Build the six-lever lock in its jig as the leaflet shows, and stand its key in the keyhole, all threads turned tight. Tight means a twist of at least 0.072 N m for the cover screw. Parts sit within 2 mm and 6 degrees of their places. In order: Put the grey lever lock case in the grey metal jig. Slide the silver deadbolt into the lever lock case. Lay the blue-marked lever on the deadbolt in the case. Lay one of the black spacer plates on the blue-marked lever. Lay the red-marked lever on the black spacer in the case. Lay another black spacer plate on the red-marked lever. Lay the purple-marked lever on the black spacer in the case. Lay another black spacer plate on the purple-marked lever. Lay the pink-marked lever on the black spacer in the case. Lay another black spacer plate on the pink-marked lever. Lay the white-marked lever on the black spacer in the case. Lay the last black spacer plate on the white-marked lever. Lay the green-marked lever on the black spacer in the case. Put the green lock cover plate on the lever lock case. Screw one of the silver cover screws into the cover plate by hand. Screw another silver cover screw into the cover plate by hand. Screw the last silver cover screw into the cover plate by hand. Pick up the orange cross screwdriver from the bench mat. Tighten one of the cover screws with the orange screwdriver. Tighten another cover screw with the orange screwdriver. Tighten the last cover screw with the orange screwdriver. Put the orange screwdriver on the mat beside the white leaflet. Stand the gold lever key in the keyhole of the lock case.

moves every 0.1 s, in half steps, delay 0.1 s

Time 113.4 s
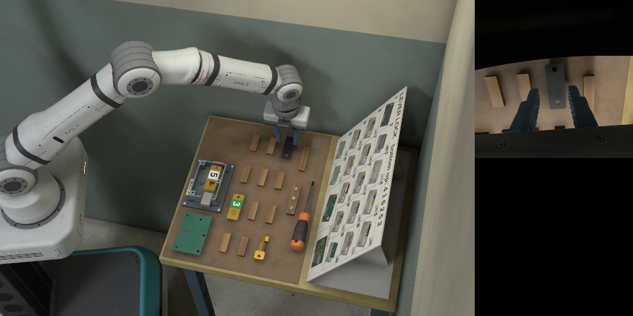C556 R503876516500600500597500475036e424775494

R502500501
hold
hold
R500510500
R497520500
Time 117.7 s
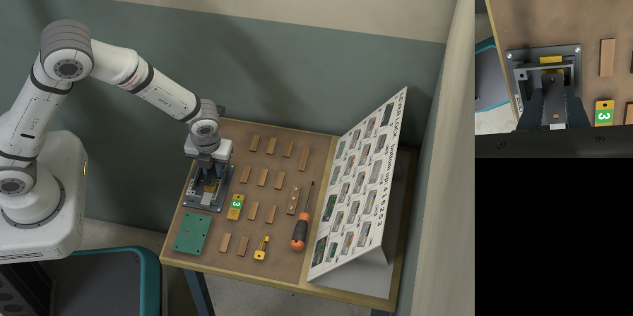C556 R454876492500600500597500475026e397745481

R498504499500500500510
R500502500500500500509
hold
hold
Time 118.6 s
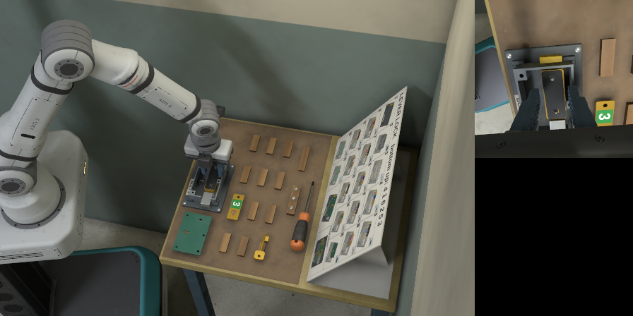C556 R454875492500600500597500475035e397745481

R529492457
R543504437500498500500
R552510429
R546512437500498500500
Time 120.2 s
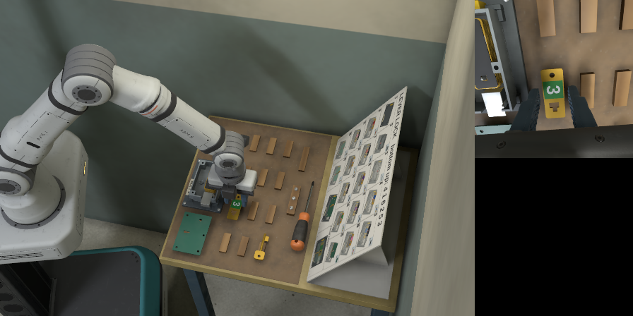C556 R469881472500600500597500475035e408752472

R499514502
R500508500
hold
hold
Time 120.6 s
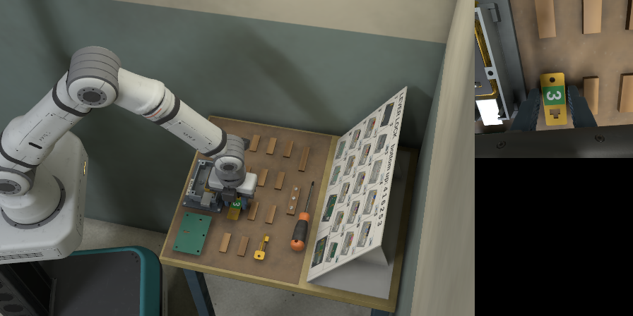C556 R469884472500600500597500475035e410754472

R500500500500500500490
hold
hold
hold
R500498500
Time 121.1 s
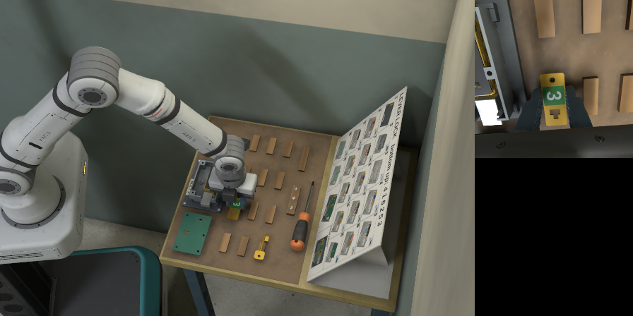C556 R469884472500600500597500475028e410754472

R500492500
R500482500
R499464502
R495454506
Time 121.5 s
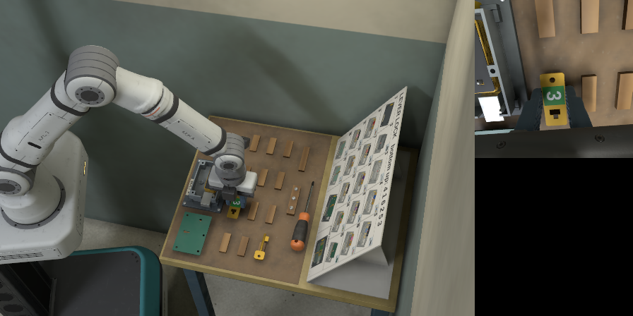C556 R469881472500600500597500475028e409753472

R479458527
R461470551
R452486566
R452500566
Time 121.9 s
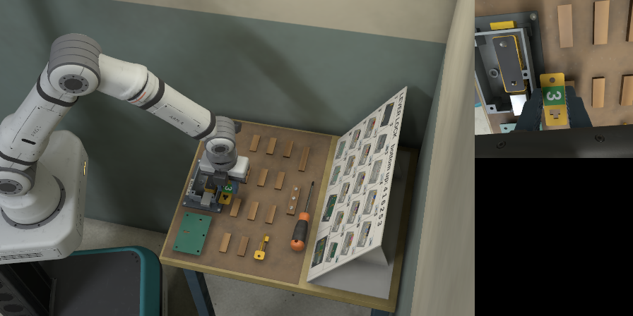C556 R463873480500600500597500475028e402747474

R462506554
R470506540
R480504525
R489500514
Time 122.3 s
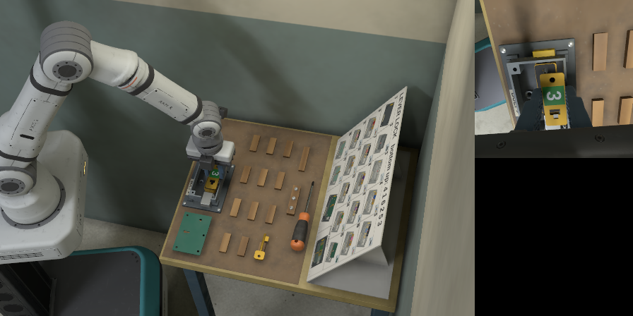C556 R455875491500600500597500475028e397744480

R495500506
hold
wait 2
R500502500
R500504500500498500500
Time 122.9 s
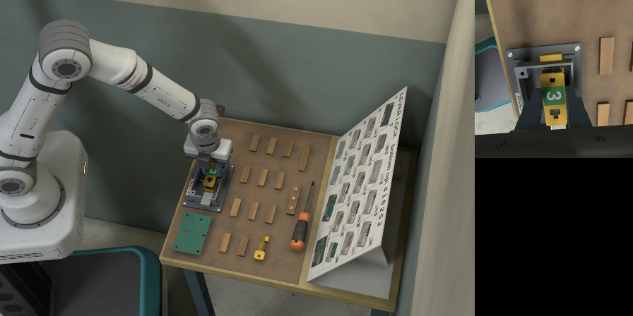C556 R454875492500600500597500475028e397744481

R500506500
R500506500
R500506500
R500504500500500500508
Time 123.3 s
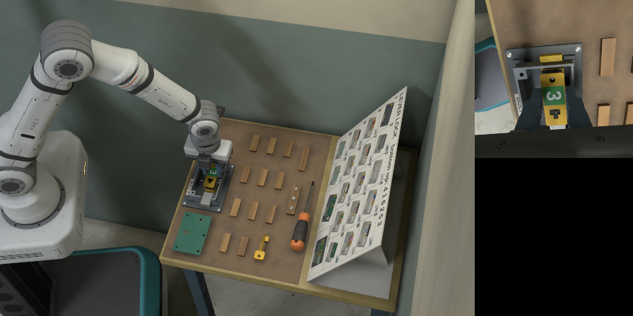C556 R454876492500600500597500476028e397745481

hold
hold
hold
hold
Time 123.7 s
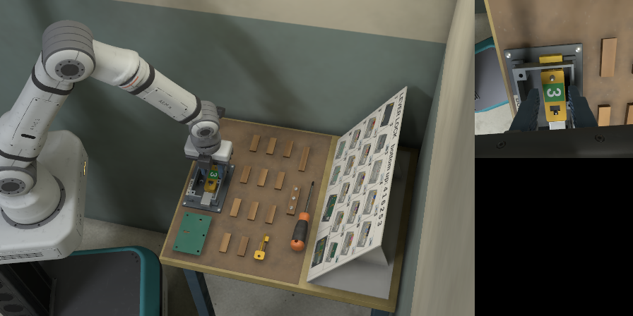C556 R454877492500600500597500476036e398745481

hold
R500490500500500500540
R498482496500500500540
R492480478500500500538
R484486456
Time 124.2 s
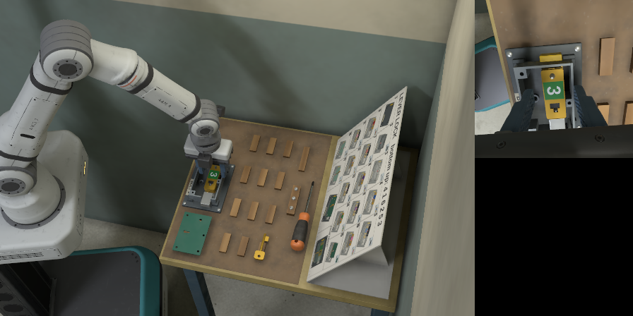C556 R454875492500600500597500476053e397744481

R479494434
R473502422
R471506415
R471508415
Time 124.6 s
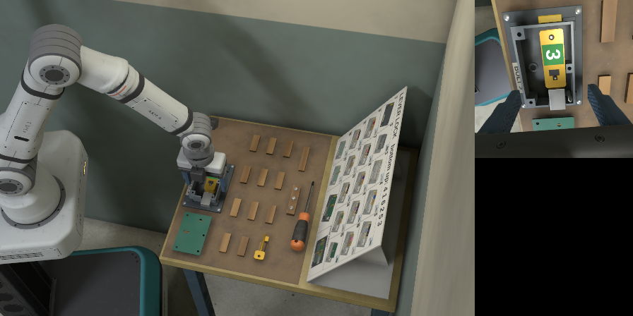C556 R450873479500600500597500476082e393741474

R471506415
R473506419
R477504433498502499500
R483504451
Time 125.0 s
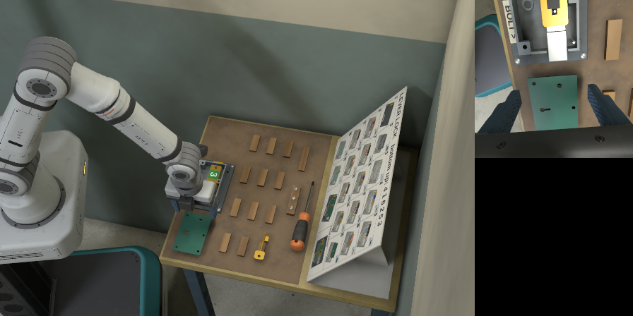C556 R444875460500600500597500476082e391740466

R489502468
R494502482499500502500
hold
hold
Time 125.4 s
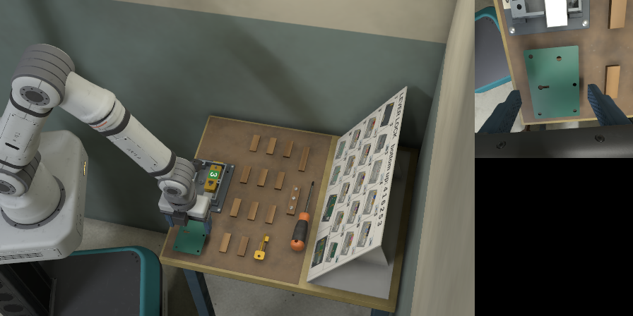C556 R441875452500600500597500475082e390740462

R500498500
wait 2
R500500500
R500506500
R500518500
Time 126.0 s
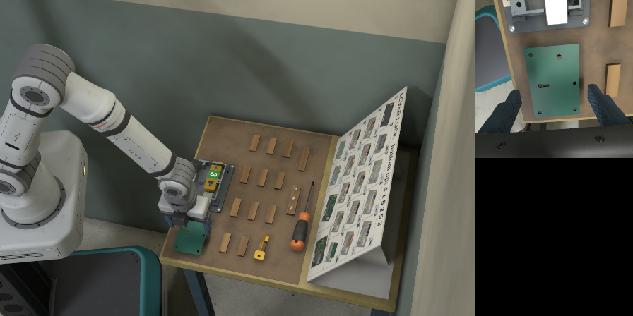C556 R441875452500600500597500475082e390740462

R500526500
R500528500
R500524500
R500516500
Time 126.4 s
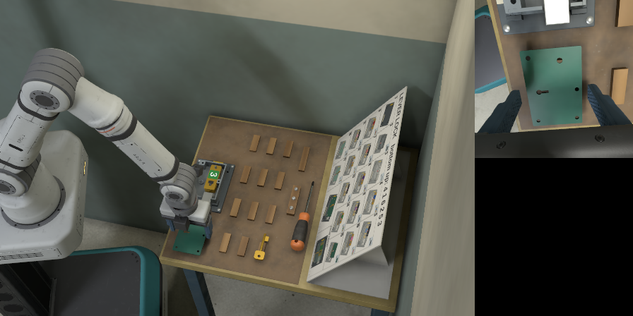C556 R441881452500600500597500475082e394742461

R500510500
hold
R500502500
R500500500500500500487
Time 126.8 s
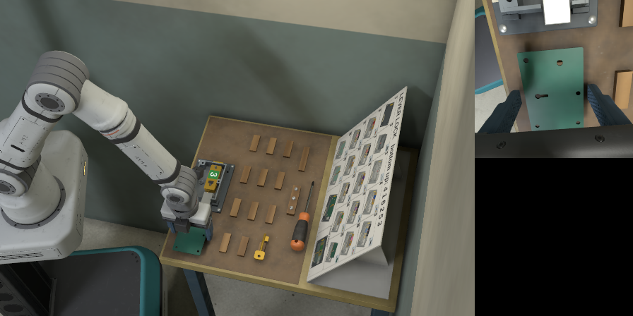C556 R441883452500600500597500475082e396744461

R500500500
hold
hold
R500498500
R500492500500500500496
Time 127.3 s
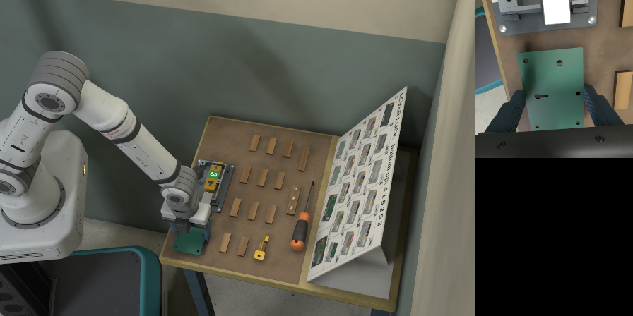C556 R441883452500600500597500475072e396744461

R500480500
R500462500
R501450506
R510458536
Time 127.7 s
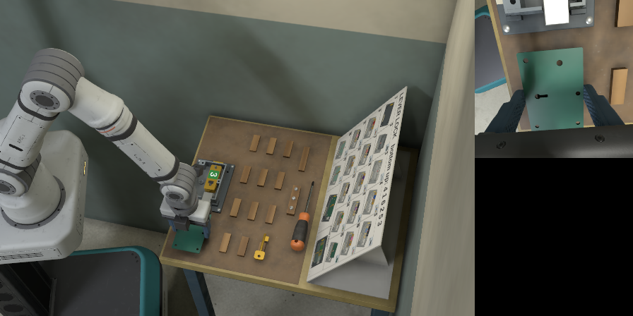C556 R441879452500600500597500475072e393742461

R519476569
R525492587
R525500590
R523506590
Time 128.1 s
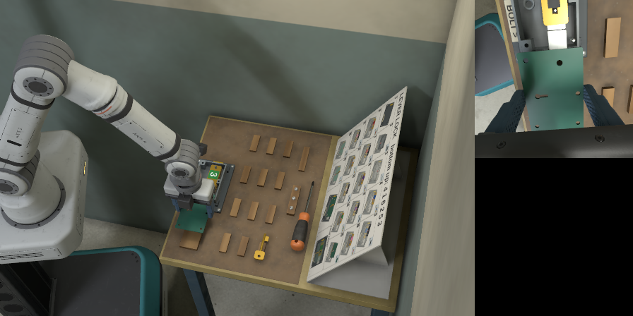C556 R445873465500600499597500475072e390740468

R524506588
R519504572
R514502553
R506502533
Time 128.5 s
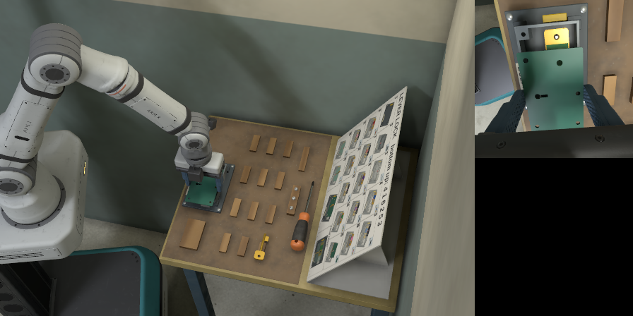C556 R450874483500600499597500475072e394742477

R505500519
R502498507
hold
hold
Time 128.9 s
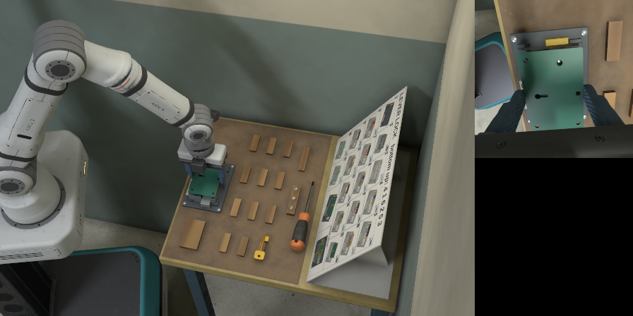C556 R451874488500600500597500475072e395743479

R499502502
R499506502
R500508500
R498508499
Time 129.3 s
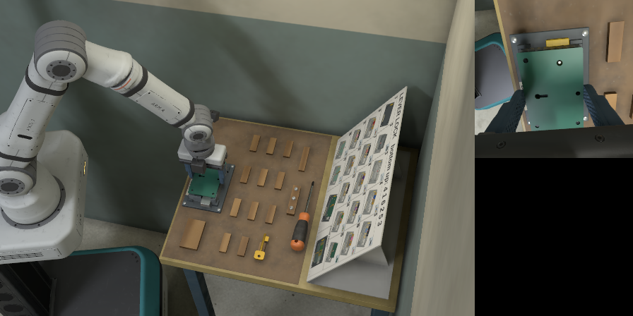C556 R451875488500600500597500475072e395743479

R498506499
R500504500500500500510
R500502500500500500508
hold
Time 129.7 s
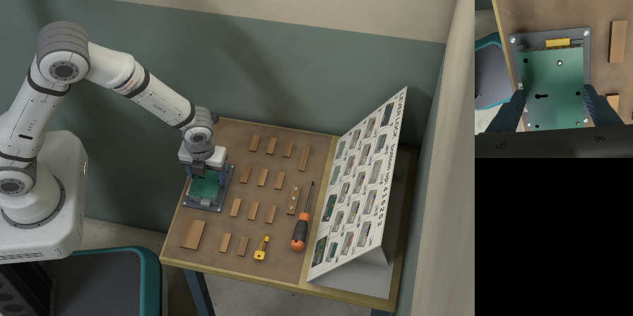C556 R451877488500600500597500475073e396744479

hold
hold
hold
R500488500
R503478500500500500460
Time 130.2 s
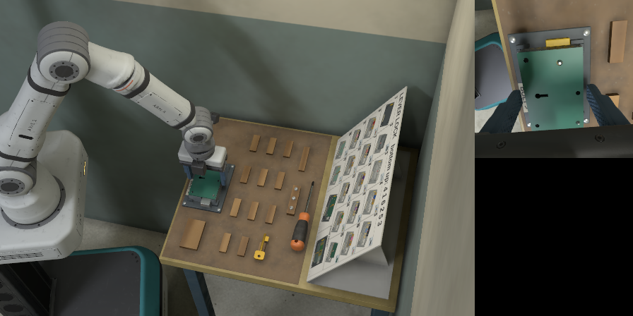C556 R450877488500600500597500475080e396744479

R522474498500500500460
R546480494500500500460
R574490490500500500460
R592500487500502500467
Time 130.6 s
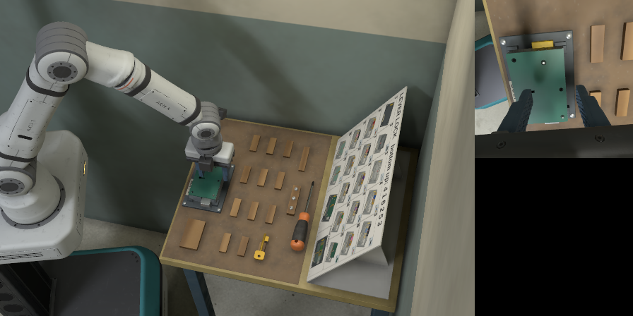C556 R458872487500600500597500475049e396743479

R599506485
R599506485
R599504485
R599504485501502498500
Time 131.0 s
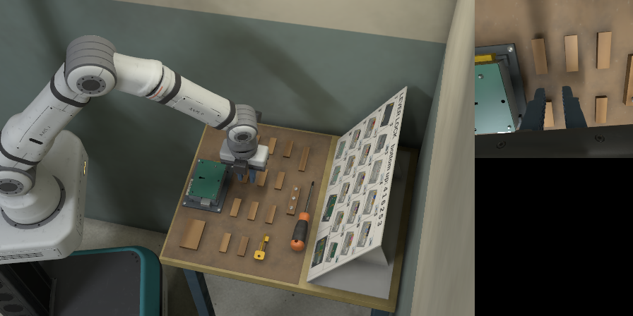C556 R479873484499600500597501474020e408752478

R601506486
R597506485498502499500
R578504489498502499500
R557502492
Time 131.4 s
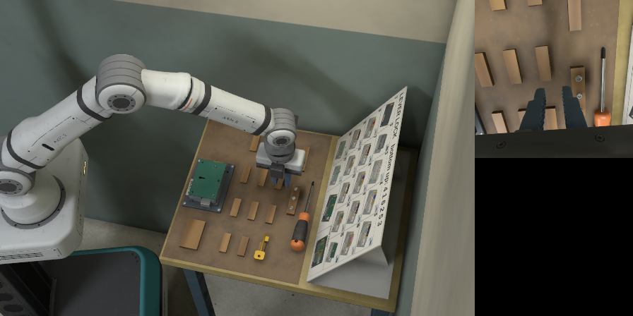C556 R500874481499600500596501473020e420765476

R535500495
R520500498
R510500500
R503500500
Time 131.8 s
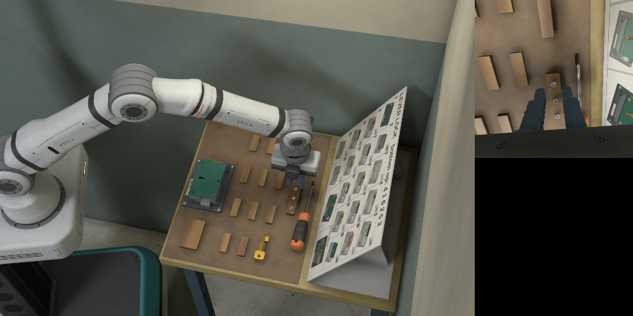C556 R507874480500600500596500473020e425772476

hold
hold
R497508500
R497518500500498500500
R499528502
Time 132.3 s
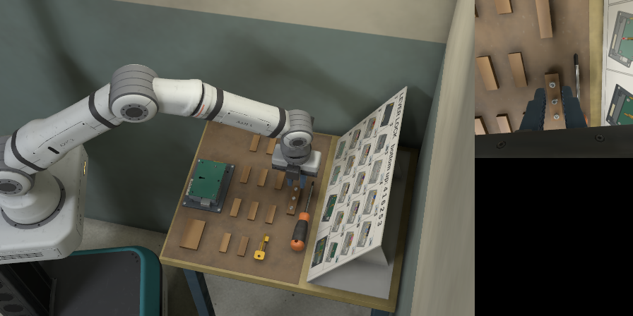C556 R507875480500600500596500473020e425773476

R499530502500498500500
R497522500500498500500
R498514499500498500500
R500508500
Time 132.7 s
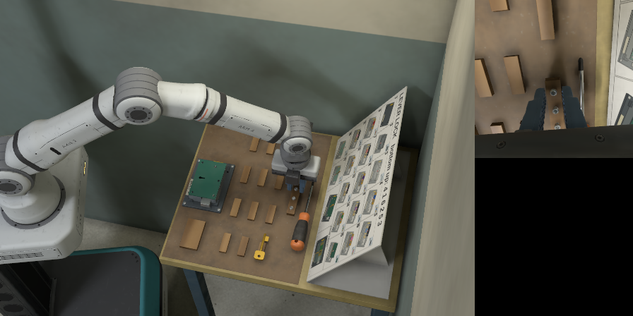C556 R507880481500600500597500474020e427775476

R500504500
hold
R498498499500498500480
hold
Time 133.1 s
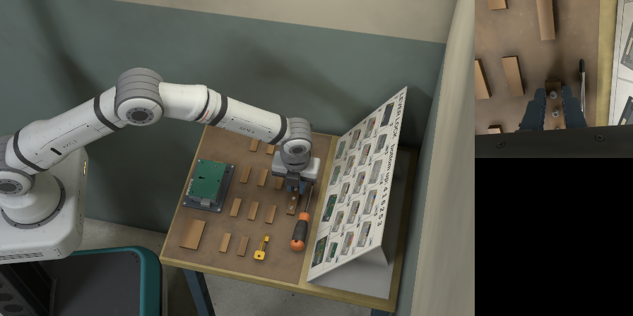C556 R507882480500600500597500475020e427776476

R500500500
hold
hold
hold
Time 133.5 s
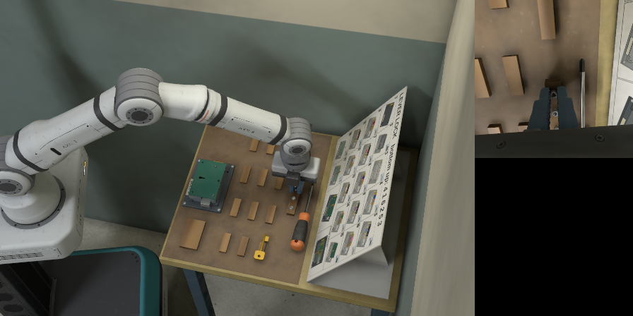C556 R507882480500600500597500476008e427776476

R499498502
R499492502
R500482500
R500462500
R494448501
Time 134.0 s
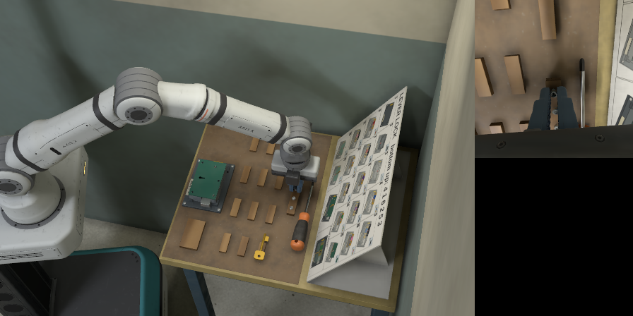C556 R507880481500600500597500476008e427775476

R464452512
R432466525
R408482531
R401494534
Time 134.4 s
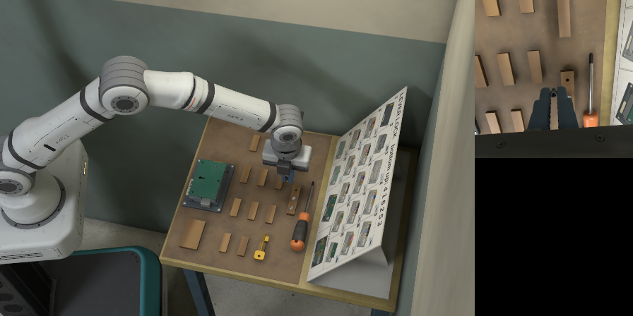C556 R500871483500600500597500476008e420765477

R400500535
R400502535
R398502534
R400502532
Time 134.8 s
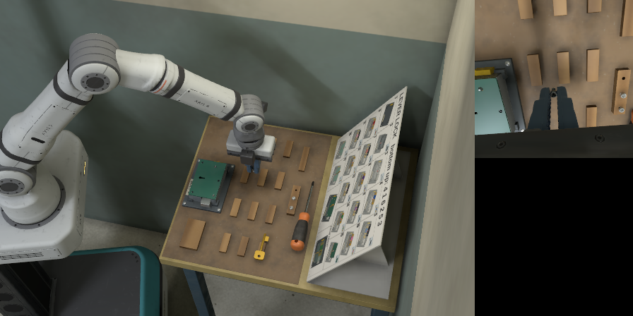C556 R478870490500600500597500476008e407752480

R401502534
R404500533
R422500527
R444500519
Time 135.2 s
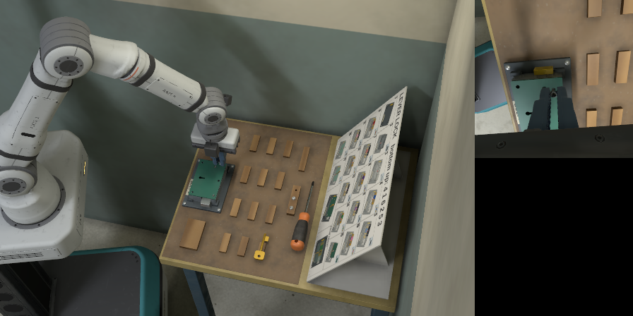C556 R456871497500600500597500475008e395744484

R464502512
R478500508
hold
R497500500
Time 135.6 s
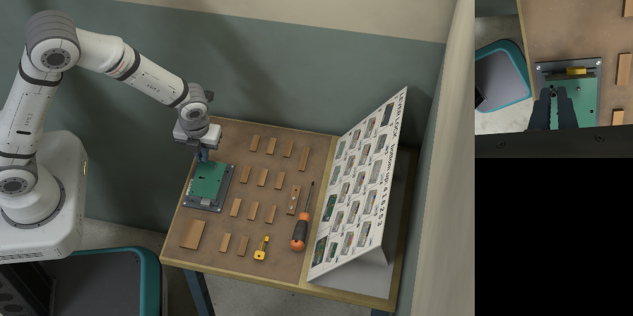C556 R447871501500600500597500476008e390741485

hold
hold
R500502500
R500506500
R500512500
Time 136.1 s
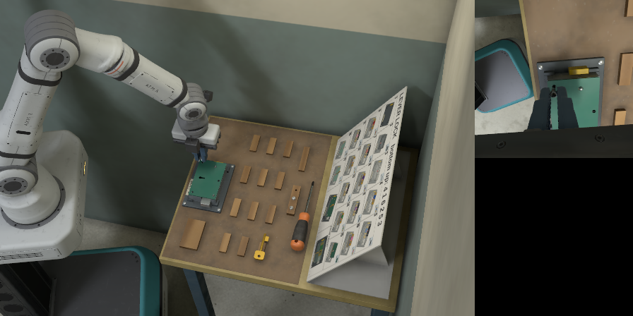C556 R447871501500600500597500475008e390741485

R498516499
R498514499
R500508500
R500504500
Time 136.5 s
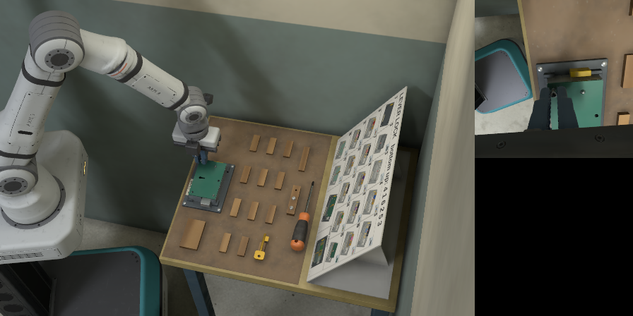C556 R447874500500600500597500476008e392742485

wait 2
R500500500
R500498500
R500490500
R500486500
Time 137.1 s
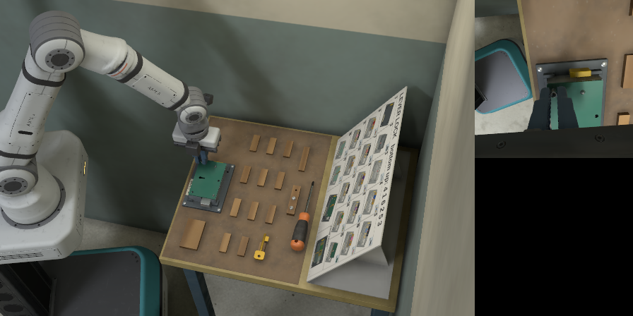C556 R447874500500600500597500475008e392742485

R500488500
R500492500
hold
R500498500
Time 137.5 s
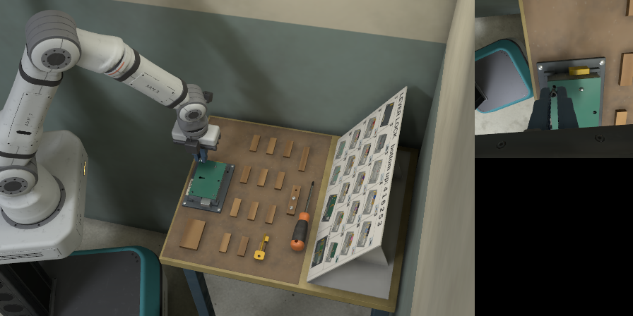C556 R447872500500600500597500476008e391741485

hold
hold
R500502500
R500506500
R500512500
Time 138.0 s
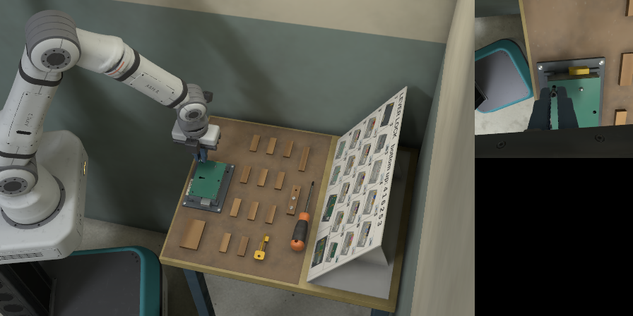C556 R447872500500600500597500476008e391741485

R500514500
R500512500
hold
R498502499
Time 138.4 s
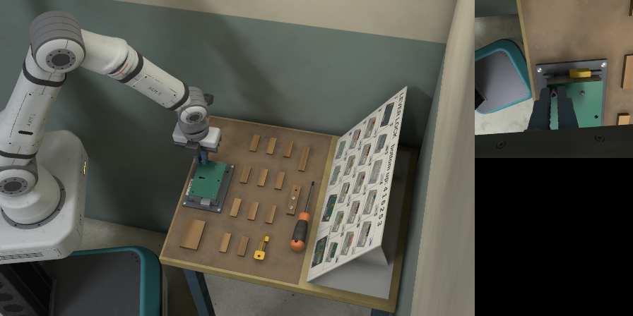C556 R447875500499600500597500476008e393742485

hold
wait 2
R500504500
R500506500
R500506500
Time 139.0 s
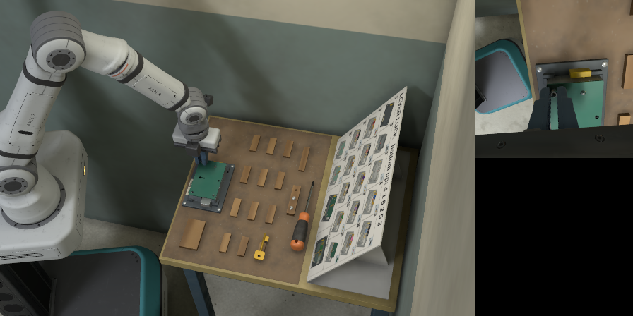C556 R447875500500600500597500476008e393742485

R500504500500508500500
R500504500500546500500
R500504500500584500500
R500504500500602500500
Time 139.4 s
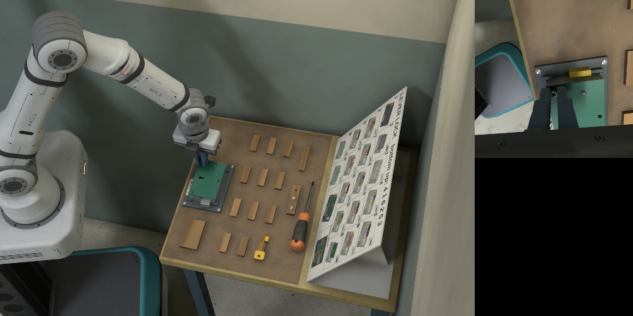C556 R447876500500600500592500462008e394743486

R501504498498606499500
R501504498498608499500
R501504498500608500500
R501504498500608500500
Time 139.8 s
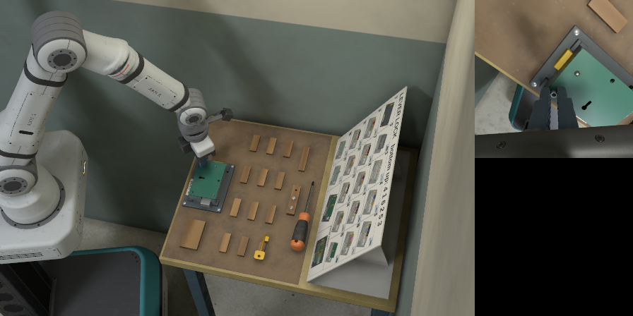C556 R447876501500600500540500408008e393743486

R503504497498608499500
R503504497497608500500
R501504496497608500500
R501504496498606499500
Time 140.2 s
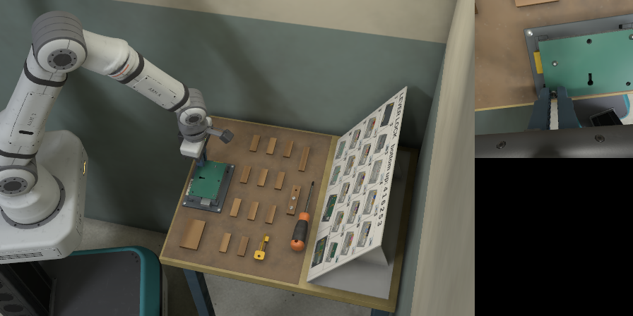C556 R447876501500600500462500408008e393743486

R501504496498606499500
R501504496500608500500
R499504494499608502500
R499504494497608500500
